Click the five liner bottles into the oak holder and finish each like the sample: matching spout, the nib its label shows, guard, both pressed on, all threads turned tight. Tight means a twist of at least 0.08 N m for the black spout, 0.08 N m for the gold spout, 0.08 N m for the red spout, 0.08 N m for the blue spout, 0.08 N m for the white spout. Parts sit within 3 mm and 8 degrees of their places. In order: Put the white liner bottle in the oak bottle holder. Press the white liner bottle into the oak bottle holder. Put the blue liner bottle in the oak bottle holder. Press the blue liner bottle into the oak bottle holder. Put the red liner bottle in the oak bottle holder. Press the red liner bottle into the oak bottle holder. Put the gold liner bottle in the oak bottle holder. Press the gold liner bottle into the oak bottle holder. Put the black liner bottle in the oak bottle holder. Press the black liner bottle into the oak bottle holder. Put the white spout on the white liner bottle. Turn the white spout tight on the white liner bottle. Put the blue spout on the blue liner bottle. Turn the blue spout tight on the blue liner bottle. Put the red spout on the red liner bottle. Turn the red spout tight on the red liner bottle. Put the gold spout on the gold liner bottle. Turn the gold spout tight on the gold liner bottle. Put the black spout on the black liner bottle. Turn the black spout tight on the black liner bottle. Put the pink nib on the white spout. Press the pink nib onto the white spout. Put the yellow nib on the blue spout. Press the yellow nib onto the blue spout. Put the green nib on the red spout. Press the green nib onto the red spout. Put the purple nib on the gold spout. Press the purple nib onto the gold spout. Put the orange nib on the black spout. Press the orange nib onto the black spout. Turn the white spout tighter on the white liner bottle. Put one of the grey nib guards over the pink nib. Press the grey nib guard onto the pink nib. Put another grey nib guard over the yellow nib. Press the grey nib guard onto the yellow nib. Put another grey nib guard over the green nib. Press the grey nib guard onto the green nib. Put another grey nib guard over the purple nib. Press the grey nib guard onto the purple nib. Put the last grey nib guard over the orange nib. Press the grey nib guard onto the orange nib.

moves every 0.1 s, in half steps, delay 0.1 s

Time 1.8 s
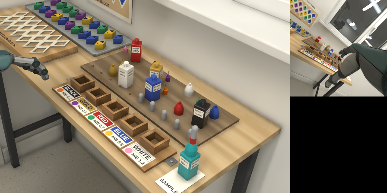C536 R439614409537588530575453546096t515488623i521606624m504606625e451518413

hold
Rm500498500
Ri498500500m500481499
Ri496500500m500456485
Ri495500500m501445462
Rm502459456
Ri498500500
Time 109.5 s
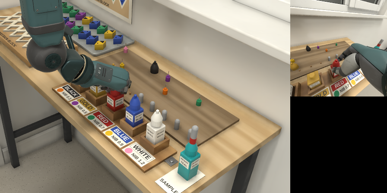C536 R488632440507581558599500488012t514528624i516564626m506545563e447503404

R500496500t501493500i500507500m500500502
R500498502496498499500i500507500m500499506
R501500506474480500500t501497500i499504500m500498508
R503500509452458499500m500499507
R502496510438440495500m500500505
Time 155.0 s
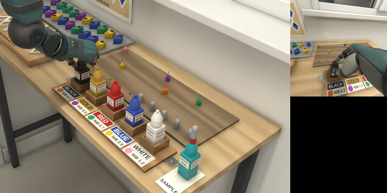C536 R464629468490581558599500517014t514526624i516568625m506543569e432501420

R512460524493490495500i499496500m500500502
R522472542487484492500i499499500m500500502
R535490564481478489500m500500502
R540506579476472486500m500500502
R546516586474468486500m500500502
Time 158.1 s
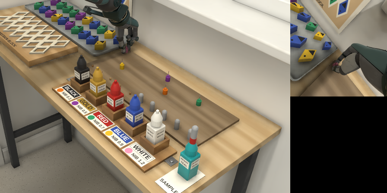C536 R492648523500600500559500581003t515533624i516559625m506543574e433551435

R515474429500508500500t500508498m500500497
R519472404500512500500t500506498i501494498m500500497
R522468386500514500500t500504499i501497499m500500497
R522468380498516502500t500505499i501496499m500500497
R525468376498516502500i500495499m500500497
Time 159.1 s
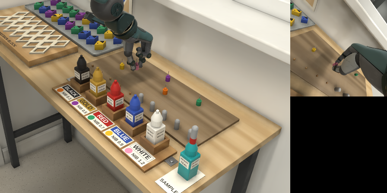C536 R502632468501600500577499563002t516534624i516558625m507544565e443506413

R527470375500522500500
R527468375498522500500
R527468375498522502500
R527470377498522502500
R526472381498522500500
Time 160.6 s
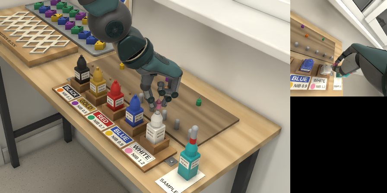C536 R513620411500600500595500531003t516533624i516559625m507544567e446491386

R500510498501506504500
R501514496502506502500
R500514498
R498512500
R498510500500500500500
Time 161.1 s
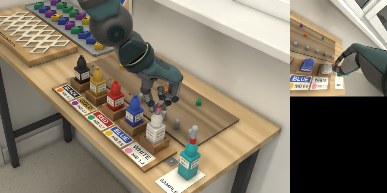C536 R513623411499600501596501528003t516533624i516559625m507544567e448493386

R500506500
hold
R500502500
hold
hold
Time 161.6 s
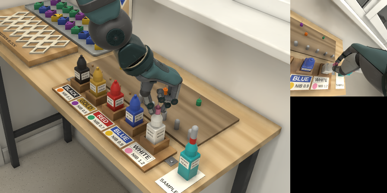C536 R513624411499600501596501528003t516533624i516558625m507544567e448493386

R500504500t500502500i500498500
Rt500499500i500500501
Rt500498500i500502500
Rt500497500i500502499
R500500500t500498500i500502499
R500496500t500499500
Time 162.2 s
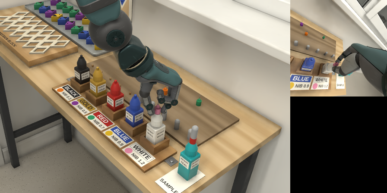C536 R513624411499600501596501528006t515531624i516560625m507544567e448493387

R498486502i499502500m500500502
R496478501500500498500i499502500m500501503
R498482502m500501504
Rm500500502
Rm500500502
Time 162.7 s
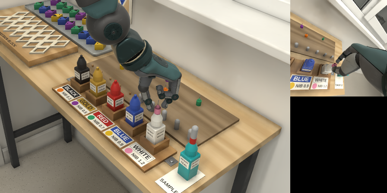C536 R512621411499600501596500528008t515531624i515563625m507544571e446491386

R500500500t500504500i500496500m500499503
hold
Rt500504500i500496500
Rt500504500i501496500
Rt500504500i501496500
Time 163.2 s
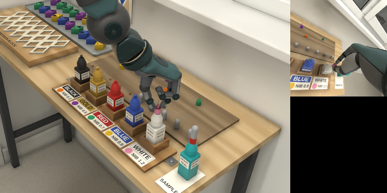C536 R512621411499600501596500528001t515535624i516559625m507543574e446491386

Rt500504500i500501500
Rt499500500i500499500
Rt500504498i500494498m500500499
R500502500t500505498i501492498m500500497
R498508500t501506498
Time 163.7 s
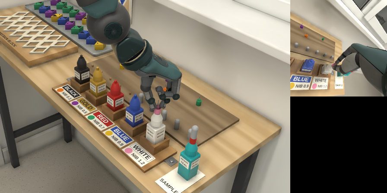C536 R512621411499600501596500528000t515537624i516557625m507543573e446491386

R496518499t501506498i501493498m500500497
R496526497t501507498i501493498m500500497
R494532497t501508498i502492497m500500497
R494536499t501508498i502490497m500500497
R492538499t501505499i501494498m500500497
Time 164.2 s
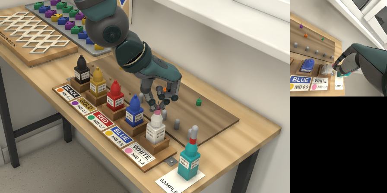C536 R513622411501600502596498528000t515538624i517556625m507544568e447492386

hold
R494534497t500504499i500495499m500501500
R496516499t500501500i500497500m500500501
R502498500t500499500i501498499
R502484500t501498500i501499499
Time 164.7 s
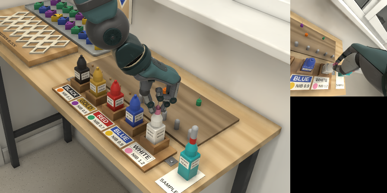C536 R512623411499600501596500528002t514535624i516560626m507544567e447492386

R500484500t501497499i501502499
R500472500t501494500i500505499m500500502
R500462500i499506500m500500505
R500470500i499504500m499500505
Rm499499503
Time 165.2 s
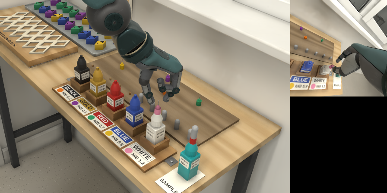C536 R512615411500600501596500528010t515529624i516565625m507543572e443487385

Rm500500502
Rm500500502
R498504500
R498518500
R500532500
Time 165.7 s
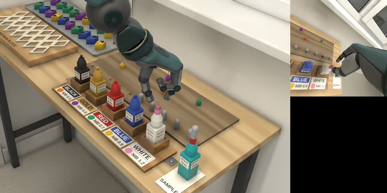C536 R512618411499600501596500528011t515529624i516566625m506543574e444488385

R502528500
R502514500
R500506500
hold
R500500500
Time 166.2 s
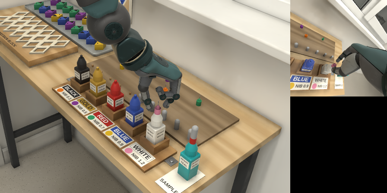C536 R512621411499600501596500528011t515529624i516566625m506543574e446491386

Rt500504500i500496500
hold
Rt500504500i500496500
Rt499504500i500496500
Ri500496500
Rt499504500i500496500
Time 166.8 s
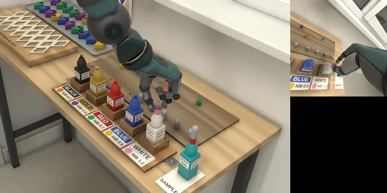C536 R512621411499600501596500528003t515534624i516560625m506543574e446491386

Rt500504500i500495500
Rt500504500i500495500
Rt500504500
Rt500501499
Rt501505498i501493497m500500498
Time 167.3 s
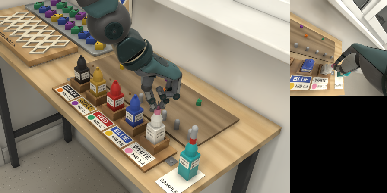C536 R512621411500600501596500528000t515538624i516556626m506543574e446491386

Rt501510496i502489495m500500497
R498502500t501511496i502488495m500500497
R496510499m500500497
R496520499m500500497
R494530499t502508498i502490497m500500497
R492540499t502510497i502489496m500500497
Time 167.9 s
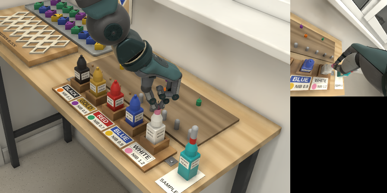C536 R513621411501600502596499528000t514538624i516554625m506544569e447492386

R490544498
R488546498m500500497
R488548498
R490544498t501509498i501493498
R492524499t500503499i500498499m500500501
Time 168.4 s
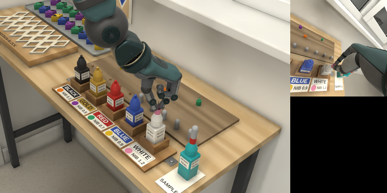C536 R513622411502600502596497528000t514537624i517553624m506544566e447492386

R496504499t500499500i500501500
R498500500t500496500i500502500
R498494500t500494500i499504500
R498476500t501491500i499508500m500499503
R500462500t501494500i499510500m500498504
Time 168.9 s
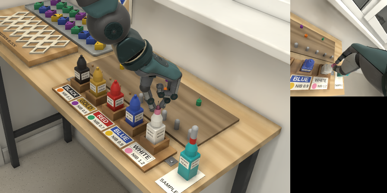C536 R512619411499600501596500528004t514532624i516559625m506543568e445490386

R500472500i499507501
Ri500503501m500500502
R500500500m500500502
Ri500499500
R500502500m500501502
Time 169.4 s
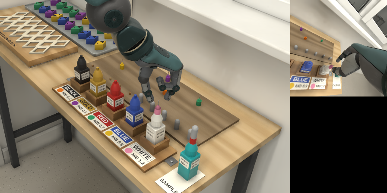C536 R512615411499600501596500528010t515528624i515566626m506542572e443487385

R500518500
R500532500
R500528500m500501501
R500514500
R500506500
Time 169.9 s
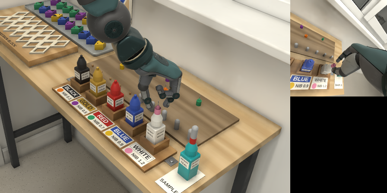C536 R512621411499600501596500528011t515528624i515566626m507543574e446491386

hold
hold
Rt500504501i500495500
hold
Rt500504500i500494500
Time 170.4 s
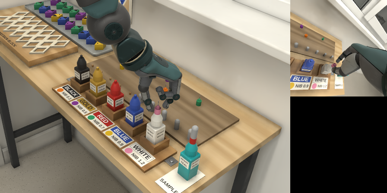C536 R512621411499600501596500528007t515531625i515562626m507544574e446491386

Rt500506500i501494500
Rt500506500i501494500
Rt500505500i501494500
Rt500506500i500499500
Rt500506499
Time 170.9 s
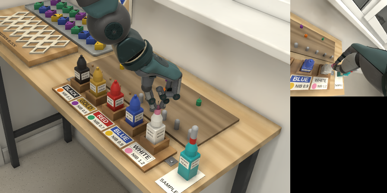C536 R513621411500600501596500528000t515537625i516557626m507544574e446491386

Rt501504498i501493498
Rt501507497i502488496m500500498
Rt502510496i503483494m500500497
Rt501511496i502485495m500500497
R498502500i502487495m500500497
R496512499m500500497
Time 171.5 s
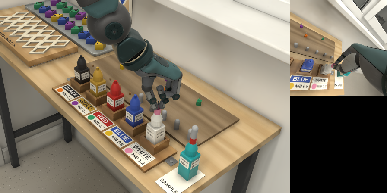C536 R513621411500600501596500528000t515539624i516555626m507544571e446491386

R496522499m500500497
R494532499
R490540498t502512496m500500497
R490544498
R490548498
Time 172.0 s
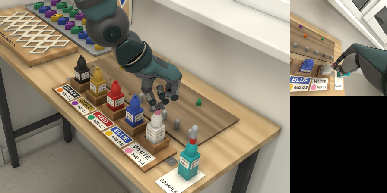C536 R513622411502600502596498528000t514538624i516554625m507544567e447492386

Rm500500497
R490544498t501509497i501491497m500500498
R492524499t500503499i500497499m500501500
R496504499t500499500i500501500m500500502
R498500500t500496500i500503500
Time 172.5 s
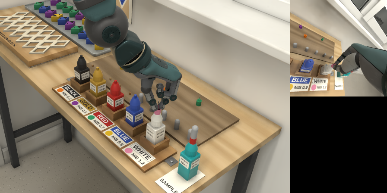C536 R513621411501600502596499528000t514538624i516555625m507544565e446491386

R498494500t500494500i499504499
R498476500t501490500i499510499m500499503
R500462502t501493500i499510499m500498504
R500470500i500507501m500498504
Ri500502501m500499503
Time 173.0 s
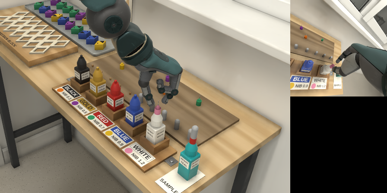C536 R512616411500600501596500528010t515528624i515565624m507542569e443487385

Ri500499501
Rm500500502
R499502506
R494508527500494500500m499501502
R486514554500488500500
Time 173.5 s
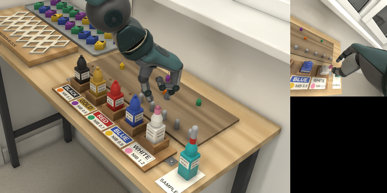C536 R512616412499600502596500529011t515528624i515566626m507542572e443488386

R479520584500482500500
R474524603500478500500m500501501
R471528613500476500500m500501501
R468528616500476498500
R468530618500476498500
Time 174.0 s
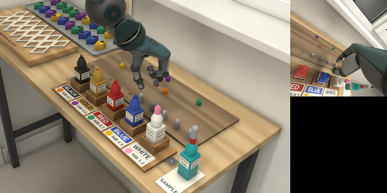C536 R506622436499600501589501546012t515528624i515566626m506543574e443494400

R468530618500476500500
R468528618500478500500
R468528618500478500500
R468528618500480498500
R468528616502480498500
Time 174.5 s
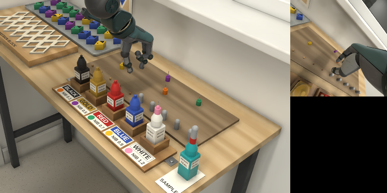C536 R498630467499600500577501564012t515528624i515566626m506543574e440506416

R469528613500482500500
R470528601500484500500
R476526579502488498500
R484524554502492498500
R491514529
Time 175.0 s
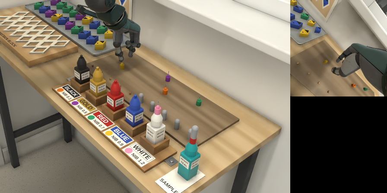C536 R492637493500600500567500574012t515528624i515566626m506543574e437518427

R497506510500498500500
hold
hold
R493518503
R491538509500498500500
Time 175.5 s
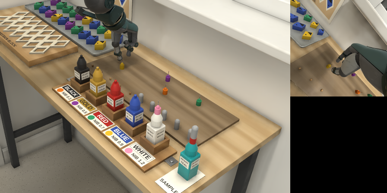C536 R491638495500600500566500575012t515528624i515566626m506543574e436521428

R491546507
R495538503t500504501i500494500
R498524500
R500510500t500504500i500494499
Rt500506500i501494500
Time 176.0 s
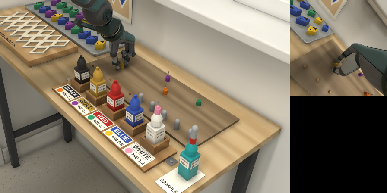C536 R489648496500600500565500576006t515531625i515561626m506543574e437527429

Ri501495500
Rt500501500i500499500
Rt501504498i501496498m500500499
R501500496t501508497i501493497m500500497
R503488482500502500500
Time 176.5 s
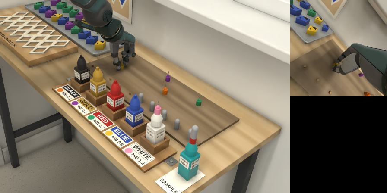C536 R489648496500600500565500576003t515533625i516558626m506544574e437527429

R506474460500506500500t501509498i501492498m500500497
R513464431500510500500m500500497
R516460407500512500500m500500497
R517456391500516500500m500500497
R518452383500518500500
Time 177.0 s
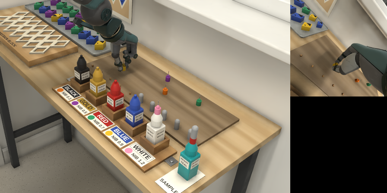C536 R492640480500600500571500571002t515534624i516558626m506544569e440512421

R520452380498518500500m500500497
R520452380498520502500
R520452380498520502500m500500497
R522452380498522500500
R522456384500522500500i501491497m500501498
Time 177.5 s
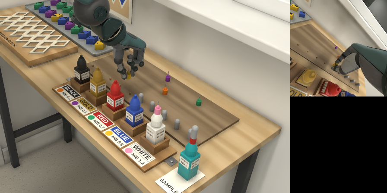C536 R496627449500600500582500557002t515534624i516558626m506544565e441495404

R519462392498520502500
R516476411498516502500
R514488435498512500500
R509496465
R504498486500502500500
